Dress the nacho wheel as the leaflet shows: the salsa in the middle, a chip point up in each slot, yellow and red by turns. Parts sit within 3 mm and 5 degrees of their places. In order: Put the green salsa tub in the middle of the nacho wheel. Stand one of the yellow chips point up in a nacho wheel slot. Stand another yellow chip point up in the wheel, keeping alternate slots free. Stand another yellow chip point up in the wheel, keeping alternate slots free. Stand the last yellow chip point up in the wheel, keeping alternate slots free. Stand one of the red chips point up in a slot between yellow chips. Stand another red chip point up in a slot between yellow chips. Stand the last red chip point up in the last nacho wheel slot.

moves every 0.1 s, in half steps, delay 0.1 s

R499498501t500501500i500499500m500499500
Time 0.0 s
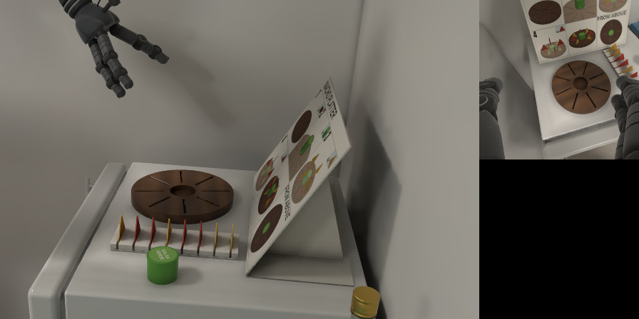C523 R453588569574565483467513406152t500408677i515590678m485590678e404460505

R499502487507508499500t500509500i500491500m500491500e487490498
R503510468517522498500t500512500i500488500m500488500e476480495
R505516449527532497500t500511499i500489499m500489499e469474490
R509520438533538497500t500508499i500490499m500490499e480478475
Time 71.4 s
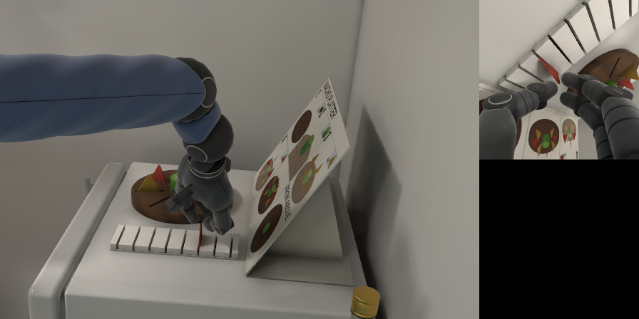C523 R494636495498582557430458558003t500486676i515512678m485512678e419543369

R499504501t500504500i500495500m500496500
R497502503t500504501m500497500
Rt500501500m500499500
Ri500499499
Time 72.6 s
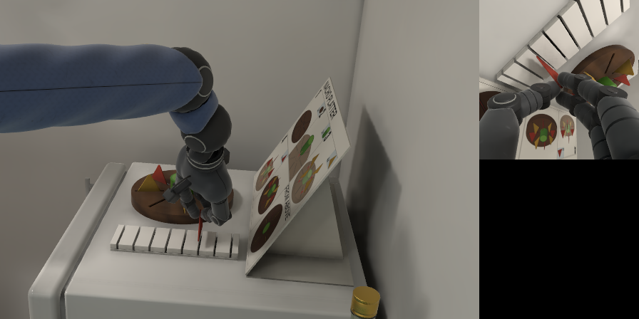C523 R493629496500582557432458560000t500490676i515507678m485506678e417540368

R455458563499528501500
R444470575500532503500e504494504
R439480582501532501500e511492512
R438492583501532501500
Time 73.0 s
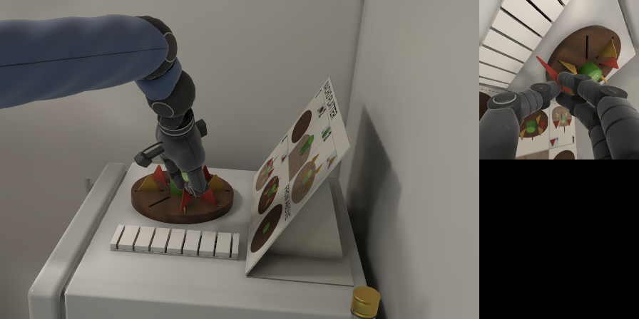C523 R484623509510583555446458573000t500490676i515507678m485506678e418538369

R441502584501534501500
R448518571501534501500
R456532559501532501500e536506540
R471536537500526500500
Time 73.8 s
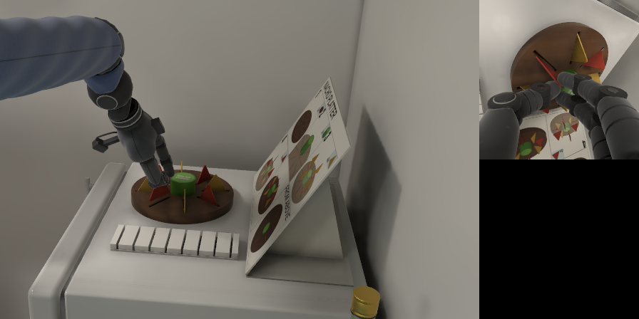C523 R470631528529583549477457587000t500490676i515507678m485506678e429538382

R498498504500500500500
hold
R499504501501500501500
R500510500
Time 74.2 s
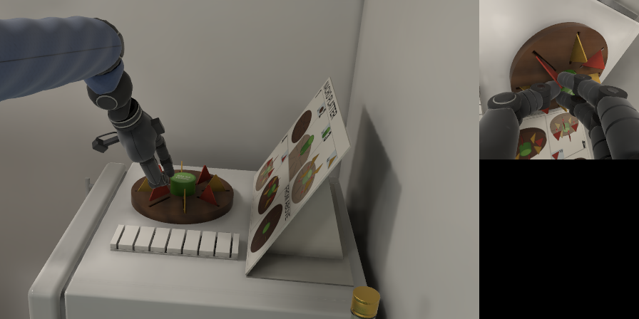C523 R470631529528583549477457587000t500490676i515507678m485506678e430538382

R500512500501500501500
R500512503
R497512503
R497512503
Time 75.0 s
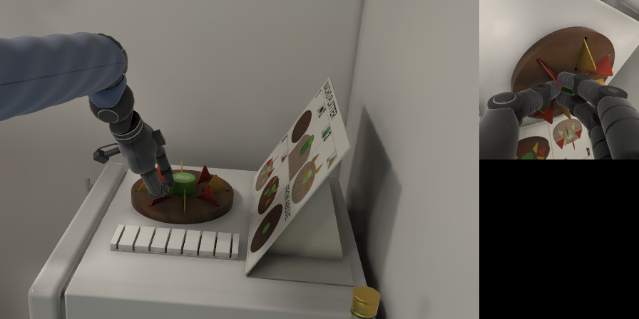C523 R470637529528582549477455587000t500490676i515507678m485506678e430543382

hold
R497498503
Ri500499500
Rt500501500
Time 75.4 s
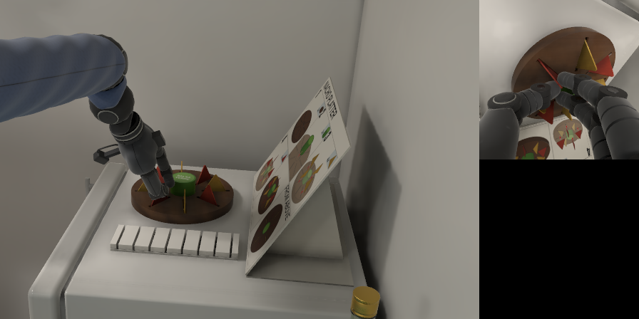C523 R470637529528582550477455587000t500490676i515507678m485506678e430544382

R500500503t500499500i500501500m500501500
Rt500497500i500502500m500503500
R497494503t500496500i500504500m500504500
R497474503t500495500i500505500m500505500
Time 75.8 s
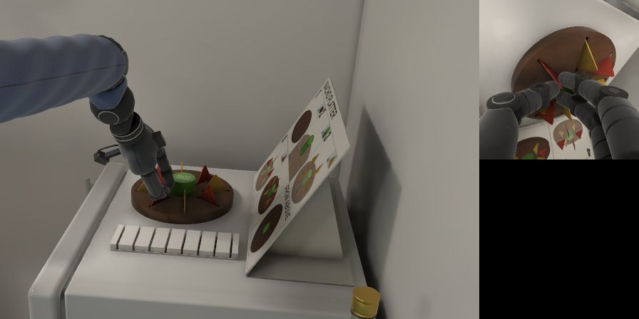C523 R470637529528582550478455587000t500489676i515508678m485507678e430544382

R494452500t500497500m500505500e486474488
R484432488t500490500i500511500m500512500e473458479
R470418476t500482500i500518500m500519500e459452467
R456418467t500485500i500516500m500517500e448454455
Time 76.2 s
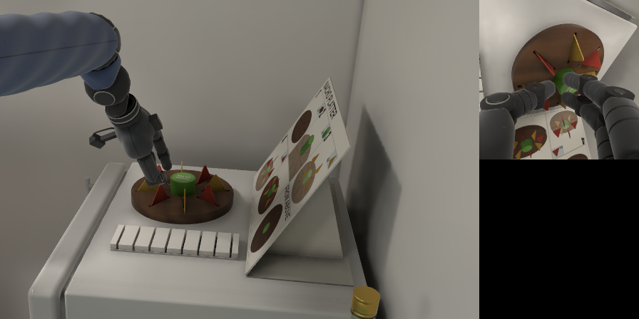C523 R468626527528582550478455587014t500480676i515517678m485517678e427538380

R448424461e442462448
R447436459e441472451
R451446464e446480455
R462458473e455486462
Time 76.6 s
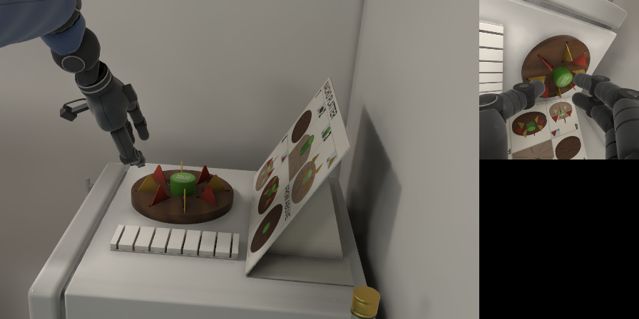C523 R457611518528582550477455587039t500468676i515530678m485530678e416528371

R477470483e469492474
R486486494e482498484
hold
hold
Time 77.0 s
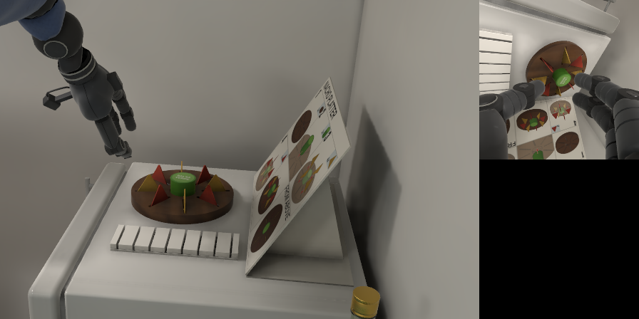C523 R453606514528582550477455587039t500468676i515530678m485531678e410525366

hold
hold
hold
hold
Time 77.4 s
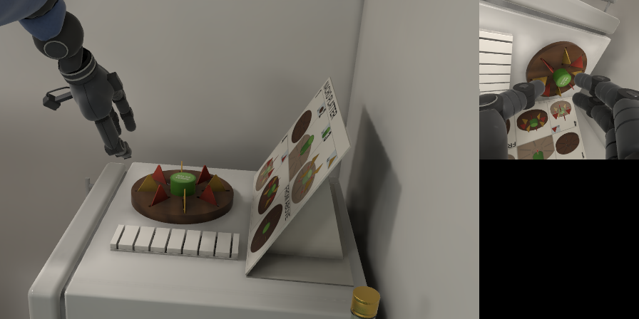C523 R453606514528582550477455587039t500468676i515530678m485531678e409525366

hold
hold
hold
hold
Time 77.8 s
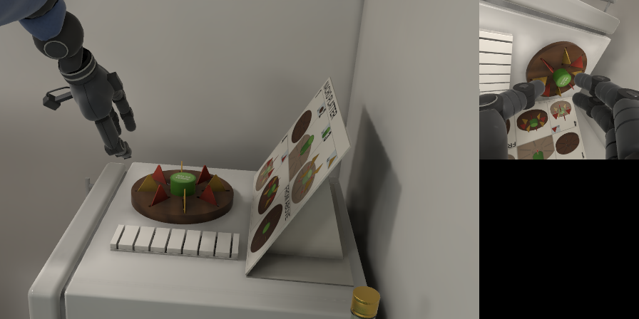C523 R453606514528582550477455587039t500468676i515530678m485531678e409525366

done
